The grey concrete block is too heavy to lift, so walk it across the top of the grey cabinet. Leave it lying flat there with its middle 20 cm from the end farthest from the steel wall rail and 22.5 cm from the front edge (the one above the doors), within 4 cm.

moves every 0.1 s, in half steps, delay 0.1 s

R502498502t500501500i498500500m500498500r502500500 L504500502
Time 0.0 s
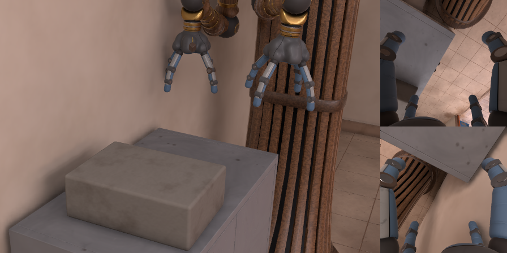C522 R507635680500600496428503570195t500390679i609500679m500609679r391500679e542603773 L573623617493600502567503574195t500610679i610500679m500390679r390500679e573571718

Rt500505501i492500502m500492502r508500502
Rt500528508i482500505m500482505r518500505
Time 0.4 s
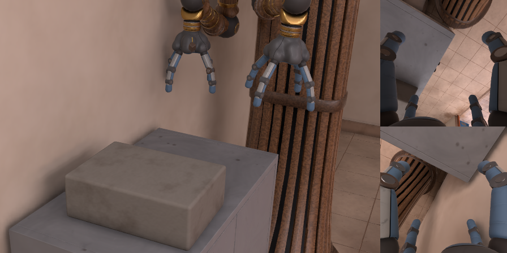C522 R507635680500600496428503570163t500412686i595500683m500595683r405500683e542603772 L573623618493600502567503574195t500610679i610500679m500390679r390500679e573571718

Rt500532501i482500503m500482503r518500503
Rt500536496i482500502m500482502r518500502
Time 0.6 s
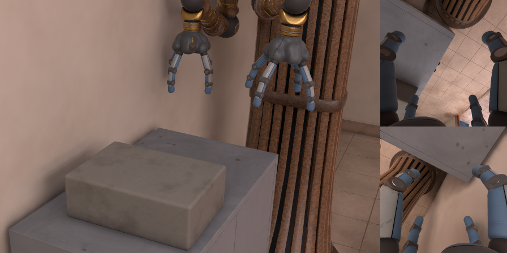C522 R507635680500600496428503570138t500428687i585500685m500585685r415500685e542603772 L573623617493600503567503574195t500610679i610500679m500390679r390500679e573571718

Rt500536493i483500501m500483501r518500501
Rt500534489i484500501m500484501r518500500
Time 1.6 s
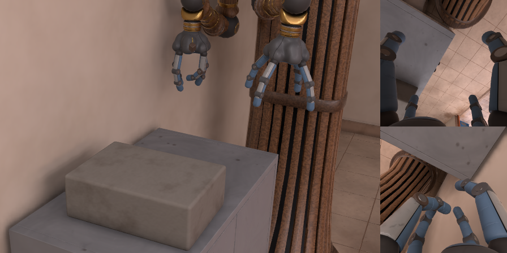C522 R507635680500600496428503570012t500512653i543500686m500543686r468500679e542603772 L573623617493600503567503574195t500610679i609500679m500391679r391500679e573571718

Rt500517480i488500498m500488498r516500493 Lt500472508i482500505m500518505r518500505
Rt500515479i487500498m500487498r515500492 Lt500472507i482500504m500518504r518500504
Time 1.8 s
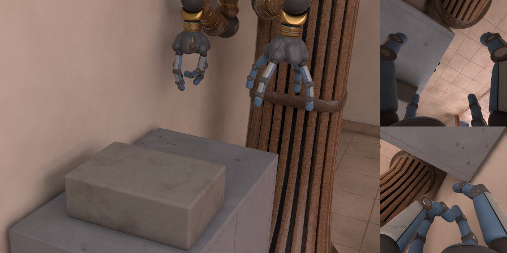C522 R507635680500600496428503570000t500524639i537500685m500537685r477500675e542603772 L573623617493600503567503574173t500595683i597500682m500403682r403500682e573571718

Rt500510484i487500497m500487497r515500492 Lt500471504i482500503m500518503r518500503
Rt500505489i487500497m500487497r514500491 Lt500466499i482500502m500518502r518500502
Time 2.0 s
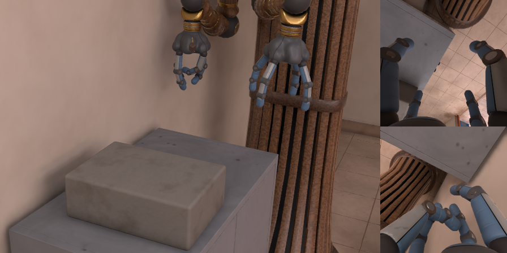C522 R507635680500600496428503570000t500532627i529500684m500529684r486500670e542603772 L573623617493600503567503574147t500578687i588500684m500412684r412500684e573571718

Rt500502493i487500496m500487496r514500490 Lt500464496i482500502m500517502r517500502
Ri490500496m500490496r513500489 Lt500465491i482500500m500515501r515500501
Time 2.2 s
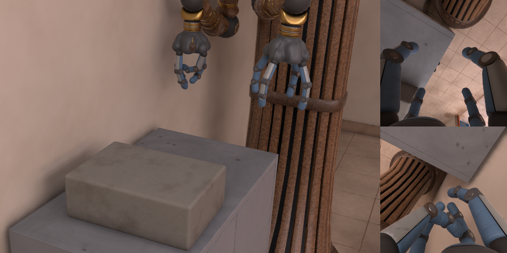C522 R507635680500600496428503570000t500534622i521500682m500521682r495500665e542603772 L573623617493600503567503574111t500554685i577500685m500423685r423500685e573571718

Rt500501499r513500489 Lt500466487i482500499m500514501r514500501
Ri497500499r512500489 Lt500468484i482500499m500513501r513500501
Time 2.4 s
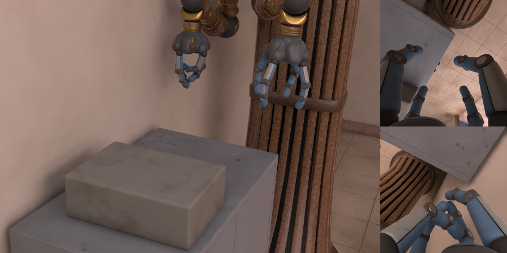C522 R507635680500600496428503570000t500534621i516500679m500517679r502500658e542603772 L573623617493600503567503574082t500533679i566500685m500431686r431500686e573571718

Rt500500501r511500488 Lt500474487i482500498m500512501r512500501
Rt500500501i499500500m500498500r511500488 Lt500480489i482500497m500512500r512500500
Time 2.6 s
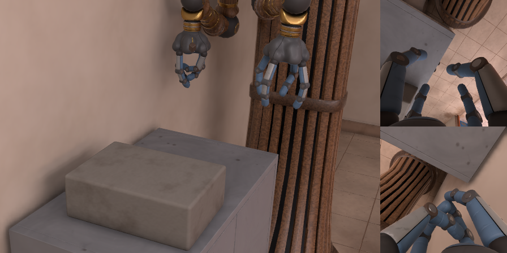C522 R507635680500600496428503570000t500534621i515500679m500517679r510500651e542603772 L573623617493600503567503574055t500513669i556500684m500439687r439500687e573571718

Rr510500487 Lt500482491i483500497m500513500r513500500
Rr509500487 Lt500483490i483500495m500513499r513500499
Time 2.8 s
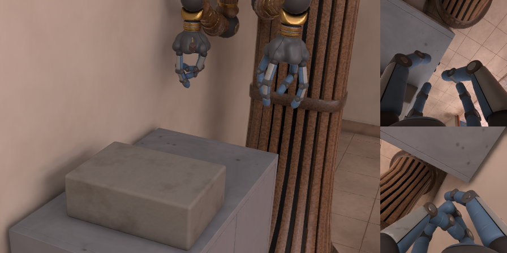C522 R507635680500600496428503570000t500534621i515500679m500517680r515500645e542603772 L573623617493600503567503574037t500502663i545500682m500446687r446500687e573571718

Rr509500487 Lt500484489i483500495m500513499r513500499
Rr508500487 L504498502t500482480i484500494m500513499r513500499
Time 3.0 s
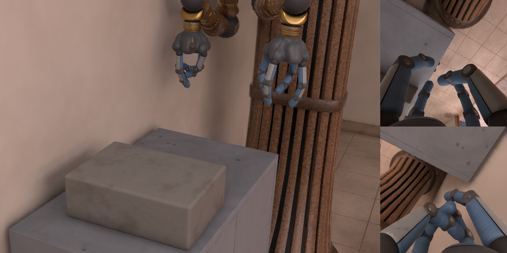C522 R507635680500600496428503570000t500535620i515500679m500517680r516500643e542603772 L573623617493600503567503574018t500491657i535500679m500453686r453500686e573571718

Rr508500486 L506498504t500482479i484500493m500513498r513500498
Rt500499502r508500487 Lt500483480i484500493m500513498r513500498
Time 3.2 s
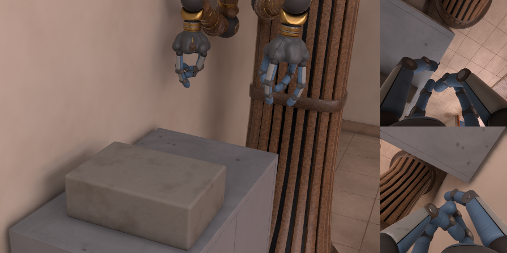C522 R507635680500600496428503570000t500535620i515500679m500517680r517500642e542603772 L573623618493600503567503574000t500480643i525500676m500461685r461500685e573571718

Rr508500486 Lt500487481i485500492m500513497r513500497
Lt500492486i486500491m500513497r513500497
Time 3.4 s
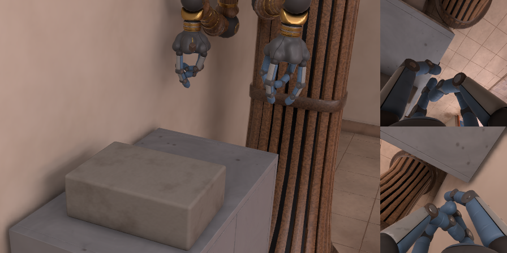C522 R507635680500600496428503570000t500535619i515500679m500517680r517500642e542603772 L573623618493600502567503574000t500470632i516500671m500469684r469500684e573571718

Rr508500486 Lt500496490i486500490m500513496r513500496
R497498490498498502500 L511508489496504502500t500499494i487500490m500512496r512500496
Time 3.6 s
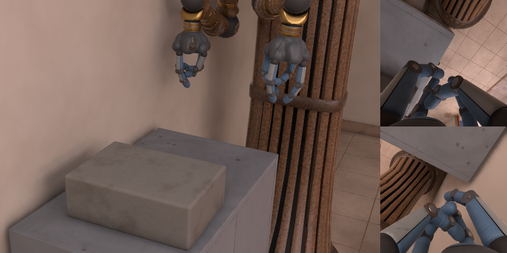C522 R507635680500600496428503570000t500535619i515500679m500517680r517500641e542603772 L573623618493600503567503574000t500467624i508500665m500476682r476500682e573571718

R490496471492494505500r508500486 L522522474490508505500t500499497i487500489m500509497r509500497
R480494447488490507500 L533538457482514507500i488500489
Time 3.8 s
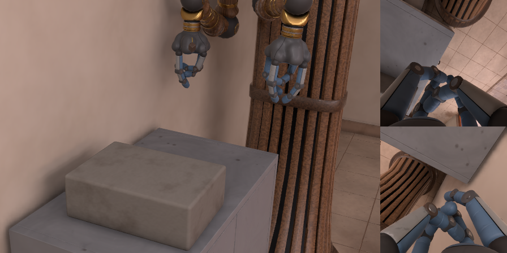C522 R505635677499600494427504568000t500535619i515500679m500517680r518500640e542604771 L575626615492600500569506572000t500466621i500500659m500482680r483500680e575573717

R473494428485486511500 L542546441475520510500i489500488
R468494420485484513500e477518456 L545548430473522508500t500500501i489500488e551550490
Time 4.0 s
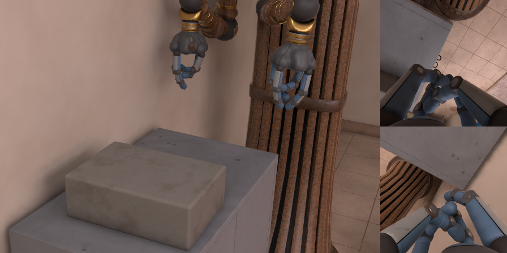C522 R502635668496599488423505564000t500535618i515500679m500517680r517501641e540606766 L579631609488599492574514566000t500466621i493500652m500483680r485500679e581579716

R466492420485482513500t500499503e476518454 L543544427473522508500i490500487e551548484
R466494418485482513500e482516451 L537540425470524506500i491500487e553548482
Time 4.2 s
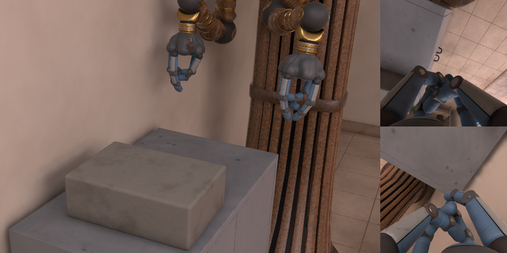C522 R498634659493598483419504559000t500535618i515500679m500517680r518501641e537608760 L583636600485597483579522557000t500466621i487500645m500483680r485500679e586585714

R466494418485484513500t500499504 L534536423470526504500i491500487e555548480
R466494420485484513500 L532530421470526504500i492500486e554546474
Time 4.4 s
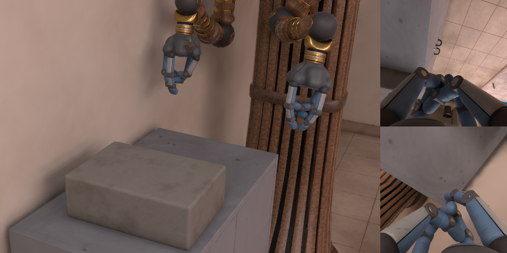C522 R494634650490597477415504553000t500535618i515500679m500517680r518501640e536610753 L587640591481595474584529547000t500465620i485500642m500483680r485500679e592590712

R464494420485484515500 L528526420472526502500i492500486e554546468
R466494418487484515500r508499486 L522522416472526500500i492500486e553544462
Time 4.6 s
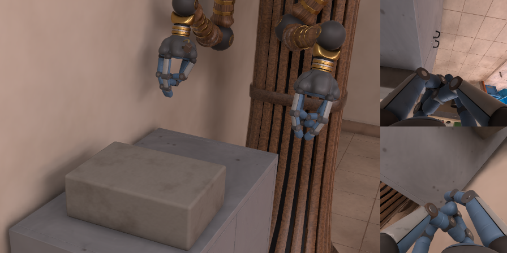C522 R490633641487595471412502548000t500535618i515500679m500517680r518501639e535611747 L590643582478592467587534535000t500465619i485500642m500483680r485500679e598595708

R466496418489484515500 L516518413472526500500e555542458
R464496418489484515500 L507512409472524498500e557540452
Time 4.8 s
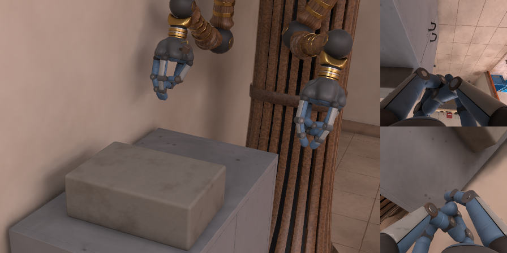C522 R486633631484593467409500542000t500535618i515500679m500517680r518500640e534613740 L591645572475588460591536523000t500465619i484500641m500483680r485500679e604600703

R464498418489484515500 L501506406470524496500e558540446
R464498420491486515500t500499504r508500486 L491502402472524496500i492500486e559538435
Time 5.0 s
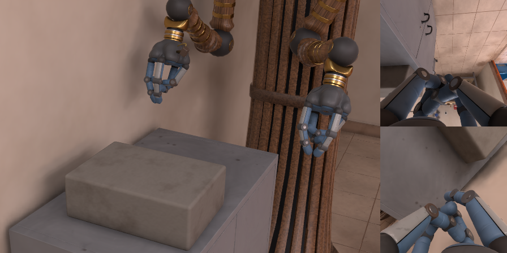C522 R482633622482591463407497536000t500535618i515500679m500518680r518500640e534613733 L591646562473584454593536511000t500465619i484500641m500483680r485500679e611604697

R464498420491486515500 L481498401474524496500e563536425
R466498420493484515500 L471494404476522496500e568532419
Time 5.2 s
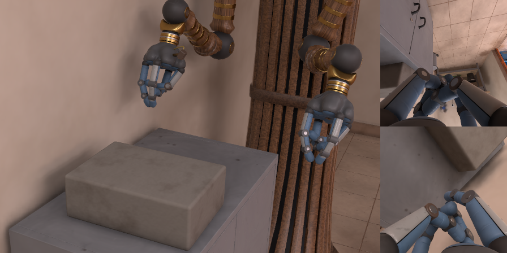C522 R478633613480589459405493531000t500535618i515500679m500518680r518501640e534614726 L589646550470581449594534499000t500465618i484499640m500483680r485500679e618608688

R466500424493484515500 L463490408480518498500i492501486e574528414
R469500432495488512500 L460490423484514497500
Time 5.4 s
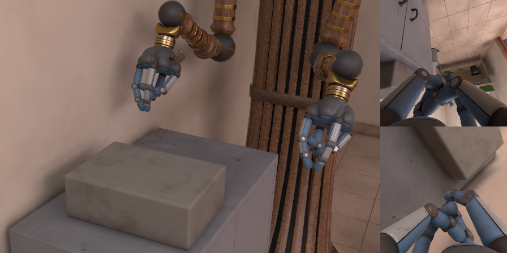C522 R474633604478587456404489526000t500535618i515500679m500518680r518501639e535614718 L585645540468577445594532490000t500465618i484499640m500483680r485500679e626612679

R476500448497490510500r508499486 L462490443488510499500i492501486
R481498457497492510500 L465490459490506501500
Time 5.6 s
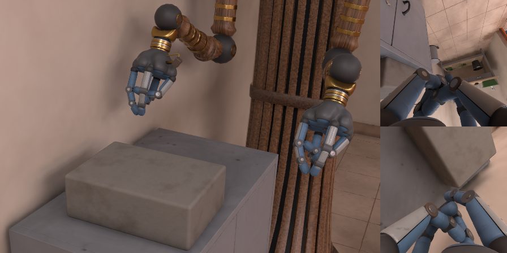C522 R472633597477586455403486522000t500535618i515500679m500518680r519501639e535613713 L581644532467576443594530485000t500465618i484499640m500483680r485500679e635613670

R481498461497492508500r508499486 L467492464492506501500
R481500461497492508500r508500486 L463494467494506500500
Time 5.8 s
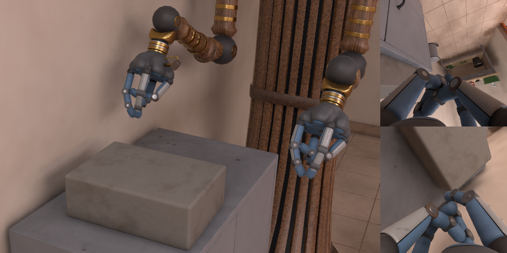C522 R469633592476585453403483519000t500535617i515500679m500518680r518500640e535613709 L578643528467574442594529483000t500465618i484500640m500483680r485500679e643614662

R481502457497492508500t500499504 L459494465
R481502455499492508500 L455494463498502502500
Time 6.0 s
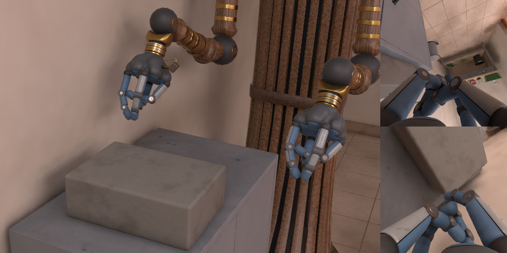C522 R467633588475584452403481516000t500536617i515500679m500518680r518501640e535612705 L574643524466574441594529482000t500465618i484500639m500483680r485500679e652612652

R479502455499492508500r508499486 L451492464498504502500
R476504450499490508500 L441492462498502502500i492500486
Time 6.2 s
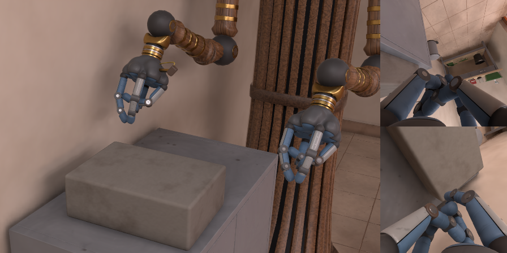C522 R465634582474583451403478513000t500536617i515500679m500518680r519501639e535611700 L569642519465573441594529481000t500465618i483500639m500483680r485500679e657610641

R471504440499488510500 L429492461
R469504432499486512500r508500486 L417492460502498504500i492500486
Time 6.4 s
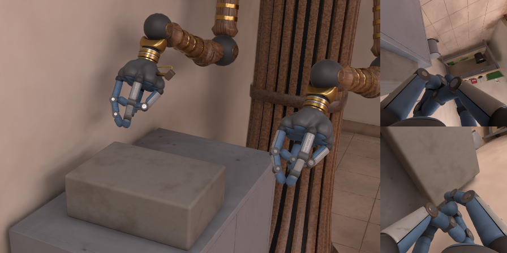C522 R462634575474582449404474509000t500536617i515500679m500518680r519500638e534610694 L561642514465573441594529481000t500465617i484499640m500483680r485500679e658606630

R465508428501486512500 L409492461504496506500t500501504
R464510426501486512500 L403494465507494508500i492501486
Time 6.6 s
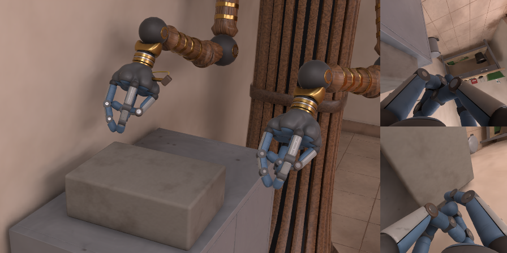C522 R458636567473581449405470503000t500536617i515500679m500518680r519501639e533608686 L552641509465573442594531483000t500464617i483499640m500483680r485500679e654601619

R464510422501484514500 L400496471507492510500
R464510422503484514500r508499486 L396496476509490509500
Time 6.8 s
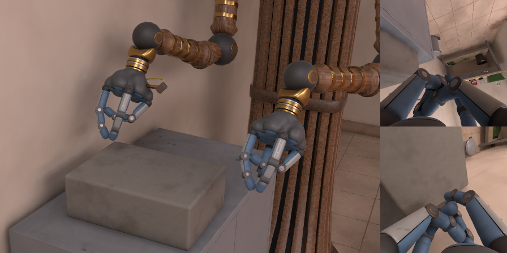C522 R454637557472580447406466497000t500536617i515500679m500518680r519501639e532604679 L541641505465574443593534487000t500464617i483499639m500483680r485500679e648596610

R464510422503484514500 L394500482511490509500
R464512422503484512500 L393502484513488511500i492501486
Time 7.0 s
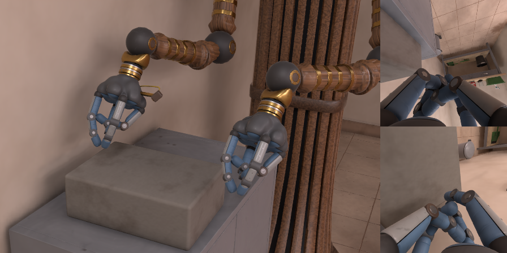C522 R450639548472580447408461491000t500536617i515500679m500518680r519500639e529600671 L529642502465575445592538492000t500465617i483499639m500483680r485500679e639591603

R464516422505484512500 L393506488515484513500e400438449
R464516422505484514500 L393506492515482511500t500501505e393434458
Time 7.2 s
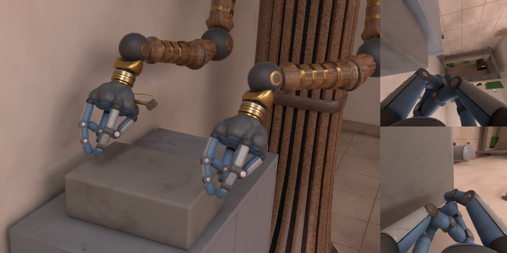C522 R446641539472580447411458484000t500536617i515500679m500518680r519500639e526595663 L518643500464577447591542500000t500464617i483500639m500483680r485500679e629584597

R466518422505484514500r508500486 L393508494515482511500t500501505e381430471
R469516432505486510500 L406508497515484511500t500501504i492500486e383432487
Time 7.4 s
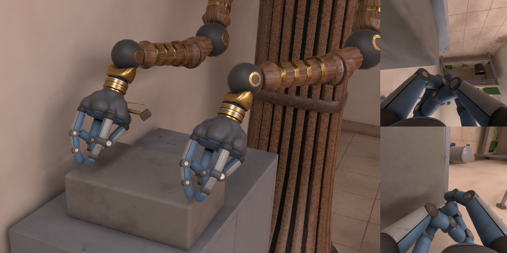C522 R443643530471580447414454478000t500536617i515500679m500518680r519500638e521589655 L506644498465578449589546509000t500464617i483500639m500482680r485500679e617577594

R476510452505490508500t500499505r508500486 L428506503513488509500e400444499
R488506473502494506500r508500486 L456504507506492506500t500501505e430460503
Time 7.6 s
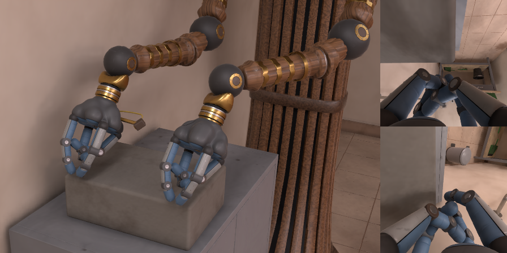C522 R439645524471580448416452473000t500536617i515500679m500518680r519500639e517583649 L497645497465580451586548516000t500464617i483499639m500482680r485500679e607572593

R499500490t500498505 L484500507
L502496506500498502500
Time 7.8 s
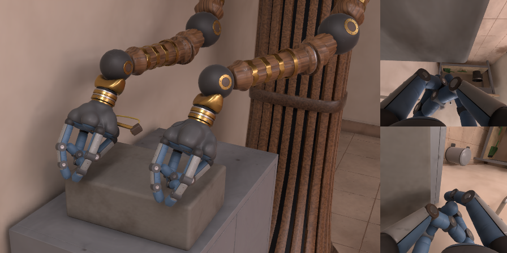C522 R438645522471580448417451472000t500536617i515500679m500518680r519501639e516582648 L494645498465580451586548517000t500464617i482499639m500482680r485500679e604570593

Li492501486
Rt500499505
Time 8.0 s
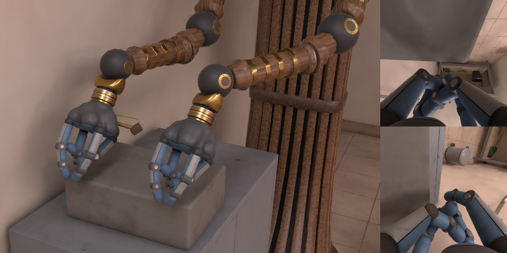C522 R439645522470580447417451472000t500535617i515500679m500518680r519500639e516582648 L495645498465580451585549518000t500464617i482499638m500482680r485500679e604571594

hold
R500502502 L500500502
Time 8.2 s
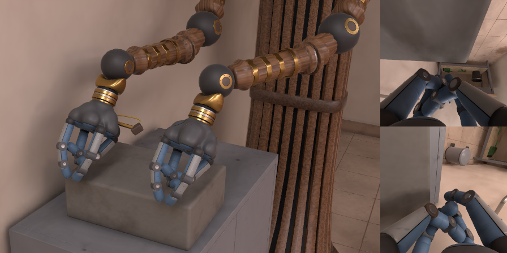C522 R439645522470580447417451472000t500536617i515500679m500518680r520500638e516582648 L495645498464580451585549518000t500464617i482500639m500482680r485500679e604570594

R500518502508500495500r508500486 L500516502506500496500t500502504i492500486
R500534502517500491500 L502536502511500491500
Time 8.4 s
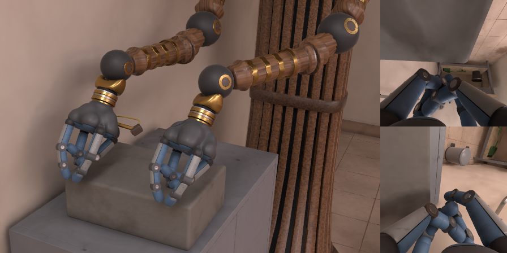C522 R439647522472581449417453471000t500536617i515500679m500518680r520501639e515580647 L495647498466581452586548519000t500464617i482500639m500482680r485500679e602569593

R502538504519498489500r508499486 L502540506511500491500
R507536512517498491500 L507534514
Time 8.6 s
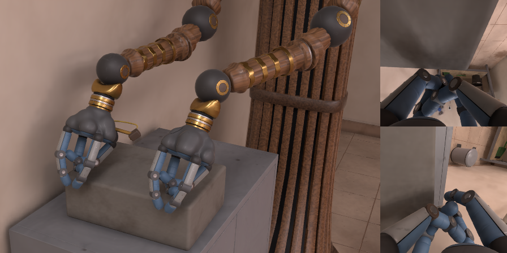C522 R439652522475586455415459467000t500536617i515500679m500518680r520500639e511574642 L495652498468584456587544521000t500464617i482500639m500482680r485500679e596564593

R510524521512500493500 L512522523506500496500t500501505
R518508531 L520510533511500491500i492501486
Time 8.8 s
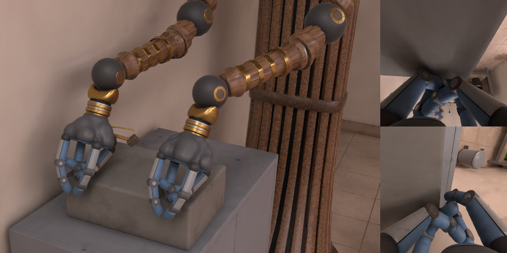C522 R439655524477589459414462465000t500536616i515500679m500519681r520501638e509572641 L495655500469585458588542522000t500464616i481499637m500482680r485500679e595564594

R523508540r508498486 L525508540513500491500i493502486
R521506543 L523506542508500493500
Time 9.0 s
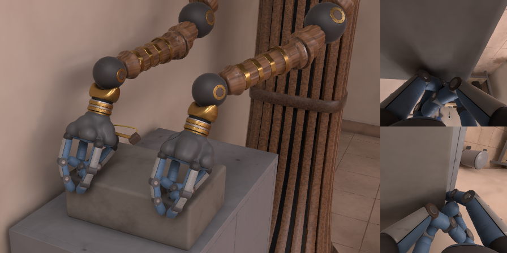C522 R441655528478589460414463465000t500536616i517502680m500519681r521501637e512577644 L497655503472588462589538524000t500464616i481498637m499481681r484499680e596565594

R519506537 L523506538m501506498
R518504529i490491495m497489494 L523506534m506515494r509507496
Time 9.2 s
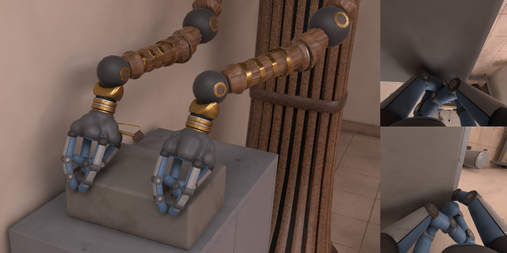C522 R442655530477589460414462466000t500536616i522507682m504523683r521501636e515581647 L498655505473589463590537524000t500463615i481498637m494475683r478494682e599568594

R520502525i484488493m493483492 L524504532m510517492r516512492
R520502527i484488492r507498487 L525504534
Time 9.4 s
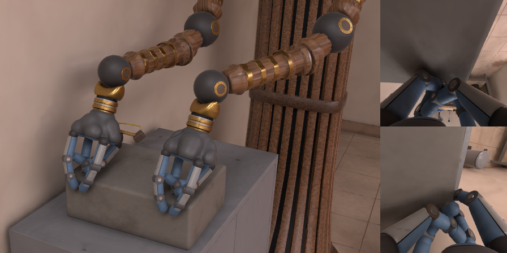C522 R442655530477589460414463466000t500537615i522507682m504523682r521501637e516582648 L498655506473589463590537524000t500463615i481498636m493473684r477492683e602571595

R520502527 L527504538r517513492
R520502527 L531502542
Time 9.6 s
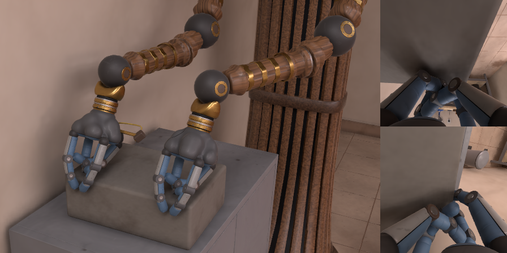C522 R443655530477589460414463466000t500537615i522507682m504524683r521502637e516583649 L499655507473589463590537524000t500463615i480498636m492471684r475491683e604572595

R522502526 L533502544
R524502526502498500500 L535502545500500500500
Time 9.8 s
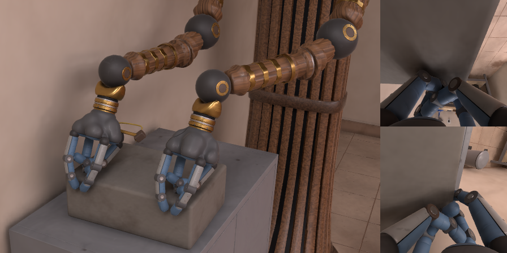C522 R443655530478589460414463466000t500537615i522507682m504524683r521501636e517583649 L500655508473589463590537524000t500463615i480498635m490468685r473488684e606574596

R524502526 L536500547500498500500
R526502524500496500500 L538500549
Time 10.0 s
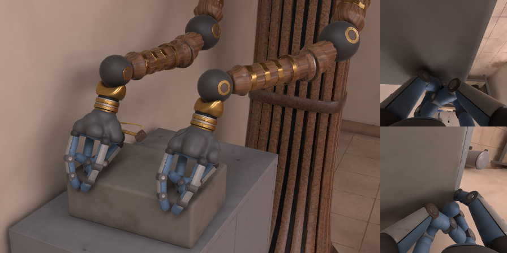C522 R443655531478589460414463465000t500537616i522507682m504524683r521501636e517584650 L501655509474589463589537525000t500463613i480497635m489466685r472486684e607576596

R528502526 L540500551t500503508
R530502526 L542500553498498500500
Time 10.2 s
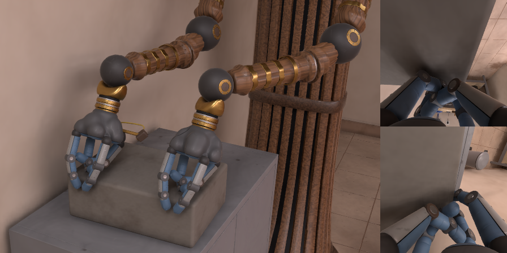C522 R444655531478589460414462464000t500537615i522508682m504524683r521501636e518585651 L502655511474590464590536526000t500462613i480497635m487463686r470484684e609577597

R532502528 L542500553
R532502530500496498500 L542500555t500503509
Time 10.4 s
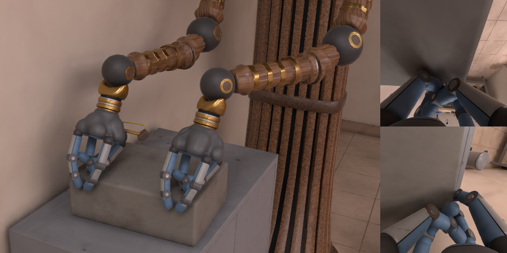C522 R445655532478589460414462464000t500537615i522508682m504524683r521502637e519586652 L504655512475590464590536527000t500463613i480497635m486462686r469483685e611579598

R532502530 L542500557496498502500
R532502532502496500500 L543500559
